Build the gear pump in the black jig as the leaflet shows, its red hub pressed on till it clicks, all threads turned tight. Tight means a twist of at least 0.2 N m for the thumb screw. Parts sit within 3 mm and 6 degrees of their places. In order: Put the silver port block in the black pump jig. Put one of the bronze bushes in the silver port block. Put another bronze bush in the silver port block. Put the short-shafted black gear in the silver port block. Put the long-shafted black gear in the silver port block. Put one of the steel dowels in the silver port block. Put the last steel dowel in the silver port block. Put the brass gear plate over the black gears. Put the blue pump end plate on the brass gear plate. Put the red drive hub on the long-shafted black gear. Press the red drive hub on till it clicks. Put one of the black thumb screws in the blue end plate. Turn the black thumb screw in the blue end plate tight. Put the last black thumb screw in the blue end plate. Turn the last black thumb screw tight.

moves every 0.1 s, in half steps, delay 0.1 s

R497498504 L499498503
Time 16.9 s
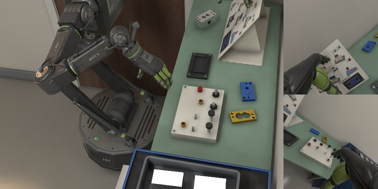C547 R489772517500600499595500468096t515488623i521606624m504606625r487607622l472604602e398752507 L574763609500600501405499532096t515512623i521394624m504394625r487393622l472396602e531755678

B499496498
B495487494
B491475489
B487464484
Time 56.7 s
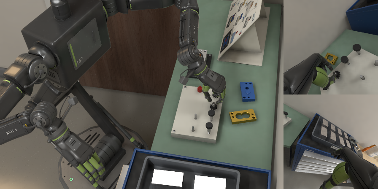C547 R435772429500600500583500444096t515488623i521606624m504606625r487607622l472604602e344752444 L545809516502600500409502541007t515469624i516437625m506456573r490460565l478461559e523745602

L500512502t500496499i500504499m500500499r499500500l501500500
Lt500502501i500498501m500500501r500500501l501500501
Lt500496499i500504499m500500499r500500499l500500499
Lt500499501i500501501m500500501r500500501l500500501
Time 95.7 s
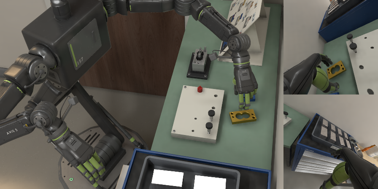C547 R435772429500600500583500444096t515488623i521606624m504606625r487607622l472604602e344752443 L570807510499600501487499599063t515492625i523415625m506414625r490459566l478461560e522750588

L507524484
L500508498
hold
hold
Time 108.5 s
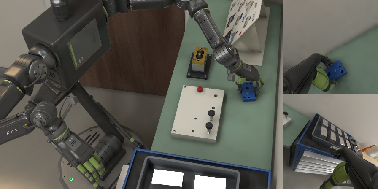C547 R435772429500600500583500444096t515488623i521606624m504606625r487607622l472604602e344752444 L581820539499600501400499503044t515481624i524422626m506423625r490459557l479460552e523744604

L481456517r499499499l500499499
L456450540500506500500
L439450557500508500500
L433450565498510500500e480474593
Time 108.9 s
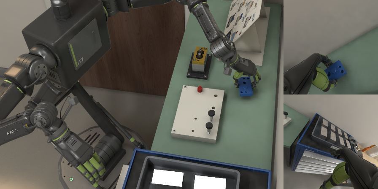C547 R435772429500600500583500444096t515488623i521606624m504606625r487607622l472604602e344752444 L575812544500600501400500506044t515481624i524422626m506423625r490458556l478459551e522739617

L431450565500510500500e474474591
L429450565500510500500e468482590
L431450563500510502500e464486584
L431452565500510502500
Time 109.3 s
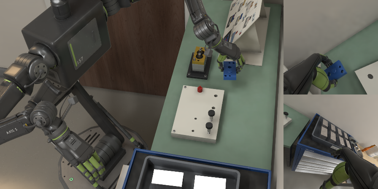C547 R435772429500600500583500444096t515488623i521606624m504606625r487607622l472604602e344752444 L560801558501600500401501514044t515481624i524422626m506423625r490458556l478459551e515735636

L429452567500510502500
L429450567502508502500
L431454565502510500500
L433462563500510500500
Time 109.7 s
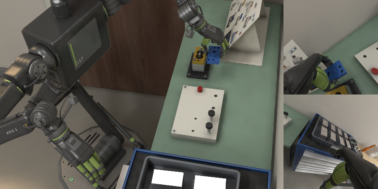C547 R435772429500600500583500444096t515488623i521606624m504606625r487607622l472604602e344752444 L546791571500600500402500520044t515481624i524422626m506423625r490458556l478459551e504737654

L446484552500508502500
L467516532
L487528513
hold
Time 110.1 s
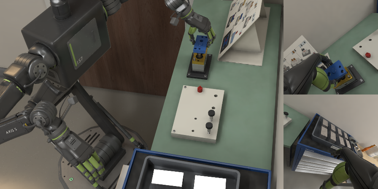C547 R435772430500600500583500444096t515488623i521606624m504606625r487607622l472604602e344752444 L536790581500600500403500525044t515481624i524422626m506423625r490458556l478459551e497742663

L500502500
hold
hold
L498502500
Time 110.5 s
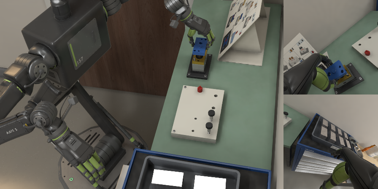C547 R435772429500600500583500444096t515488623i521606624m504606625r487607622l472604602e344752444 L536792581500600500403500525044t515481624i524422626m506423625r490458556l478459551e497742663

L496506500
L498508500500500502500
L498512500
L498516500
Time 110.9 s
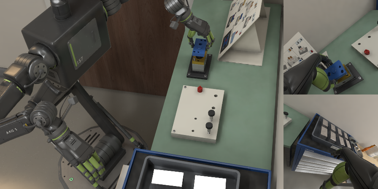C547 R435772429500600500583500444096t515488623i521606624m504606625r487607622l472604602e344752444 L536794581499600500403499525044t515481624i524422626m506423625r490458556l478459551e497742662

L498520500
L500522500
L500524502
L500520502
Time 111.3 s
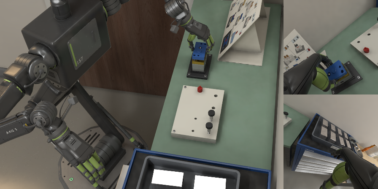C547 R435772429500600500583500444096t515488623i521606624m504606625r487607622l472604602e344752444 L536800581499600500403499525044t515481624i524422626m506423625r490458556l478459551e497743662

L498514500t504465489i498518496r500499499
L498506500
hold
hold
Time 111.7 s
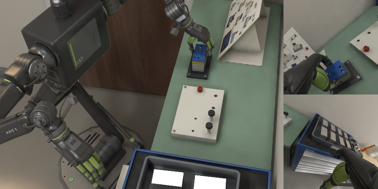C547 R435772429500600500583500444096t515488623i521606624m504606625r487607622l472604602e344752444 L536801581499600500403499525044t515482624i523422625m506423625r490457556l478459551e497743662

Lt502482497i499509499m500510498
Lt500499500i500500501m500501500
Lt500502500i500498500m500498500
Lt500504500i500496500m500496500
Lt500507500i500494500m500494500r500501502l500501501
Lt500506500i500495500r500503503l500502505
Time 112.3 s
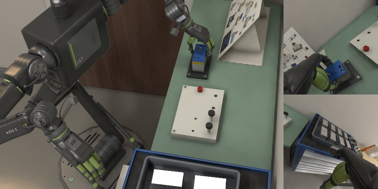C547 R435772429500600500583500444096t515488623i521606624m504606625r487607622l472604602e344752444 L536802581499600500403499525053t515486625i523418626m506418625r490458556l478459551e497743662

Lt500502500i500501500m500501500r500502506l500501504
Lr500501504
L500492500l501500502
L500480500t500499500r500500502
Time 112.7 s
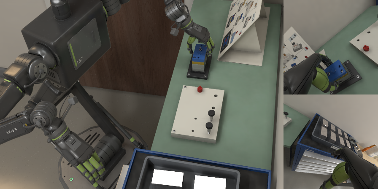C547 R435772429500600500583500444096t515488623i521606624m504606625r487607622l472604602e344752444 L536801581499600500403499525055t515489625i523418626m506419625r490460561l478460555e497743662

L498468500
L498456500r500500502l500500502
L497462482500504500500t500489500i501511500m500511500r500500503l500500503
L496480448500508500500t500495500i500502500m500503500e538472460
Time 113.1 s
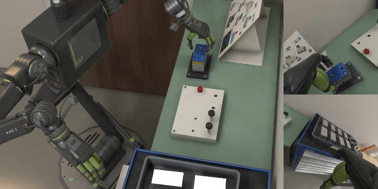C547 R435772429500600499583500444096t515488623i521606624m504606625r487607622l472604602e344752443 L536794579499600500403499526049t515486625i524421626m506422626r490460564l478461558e498742661

L496498420502510500500t501484497i499508498m500508498r500500499l501500500
L496512408502510500500t500496500i500505500m500504500r500500501l501500501
L494522406500510500500t500498500
L492522406498512498500t500494499i500504499m500503499r500500501l500501500
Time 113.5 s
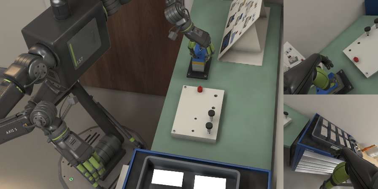C547 R435772429500600500583500444096t515488623i521606624m504606625r487607622l472604602e344752444 L535797558499600501406499534032t515477624i524429626m506429625r490460566l479461560e511735645

L492520410498512498500t502478494i499511497m500511496r500500497l500500497
L490520414500510500500t500501500i500499500m500500501r500499500l500501500e538488412
L493524430500508500500t499509502m500497502r500500501l500500501
L494530456498506498500
